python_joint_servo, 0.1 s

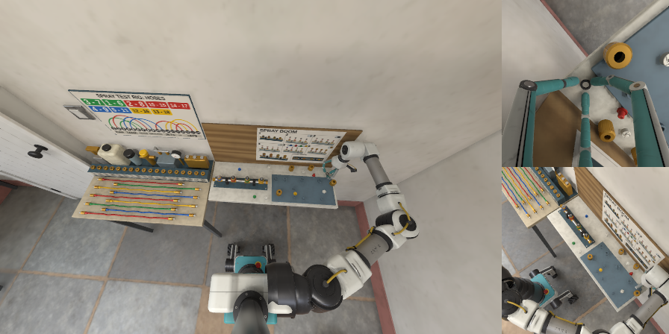R joints 80 64 -76 69 -97 84 77, 609 -483 4, 6 0 -100, -29 96 -2, 24, tips 0 -19 199, 15 9 199, -17 10 200. Torso joints 282. Base. Camera 123 -9 980, 47 1 -88, 1 -100 -1
arm.servo_j([1.393, 1.123, -1.323, 1.203, -1.692, 1.470, 1.347])
arm.gripper.move(0.024)
arm.move_thumb(0.000, -0.019, 0.199)
arm.move_index(0.015, 0.009, 0.199)
arm.move_middle(-0.017, 0.010, 0.200)
torso.move(0.282)
base.move(0.000, 0.000, 0.000)

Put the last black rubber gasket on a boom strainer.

arm.servo_j([1.385, 1.121, -1.325, 1.198, -1.693, 1.460, 1.344])
arm.move_thumb(0.000, -0.018, 0.199)
arm.move_index(0.016, 0.010, 0.200)
arm.move_middle(-0.015, 0.009, 0.200)
